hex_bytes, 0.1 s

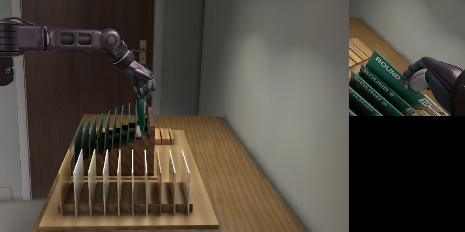R -83 281 1250, 5 99 11, 98 -7 20, 0, tips 12 33 104, 19 45 105, 5 44 105, -8 36 47, -18 35 43. Base. Camera 521, 1 26 96, 100 -4 0

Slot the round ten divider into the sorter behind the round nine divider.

7F57FE81C800800800FE1800800800800800800800800800800800800800800800800800800
